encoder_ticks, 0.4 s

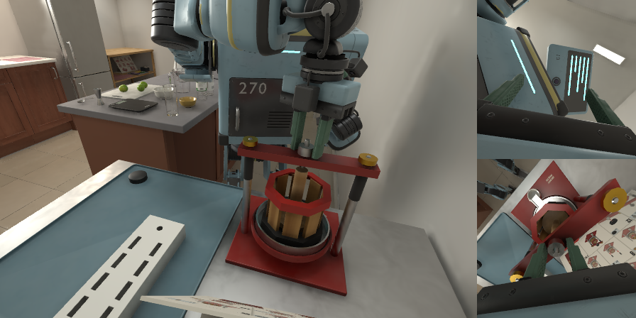R joints 118 4 -97 64 107 -92 -72, 526 -2 1147, 0 0 -100, 77 64 0, 35. L joints -2 12 -10 140 -32 62 -137, 193 113 1234, -18 -58 79, 58 59 56, 110. Torso joints 502. Base. Camera 897 -156 1337, -86 7 -50, 6 100 3
3386,2099,941,2771,3265,1002,1232,35,2027,2185,1934,3641,1682,2756,493,110,502,0,0,2048

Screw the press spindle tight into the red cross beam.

3362,2101,986,2769,3226,975,661,35,2028,2185,1934,3643,1682,2755,493,110,502,0,0,2048
